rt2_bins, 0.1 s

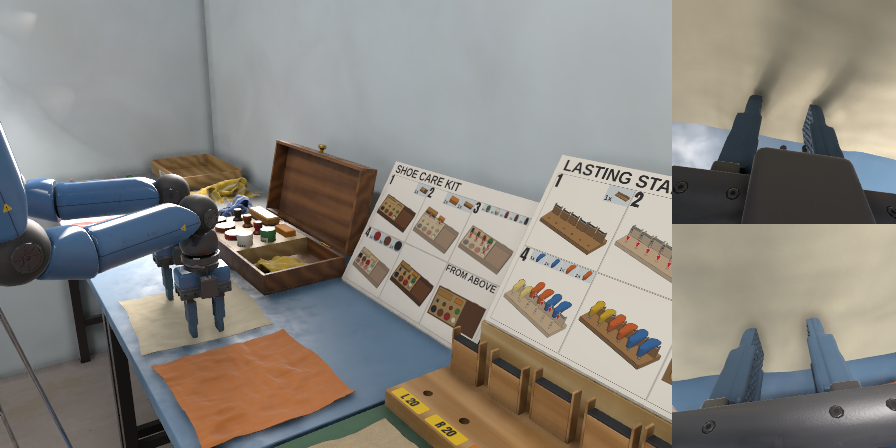R 430 -91 16, 0 0 -100, 100 -7 0, 40. L 443 97 13, 0 0 -100, -100 7 0, 39. Base. Camera 105 -1068 548, 51 80 -31, 84 -54 0

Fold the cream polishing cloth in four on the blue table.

0 128 128 127 128 128 128 147 128 128 128 128 128 128 150 128 128 128
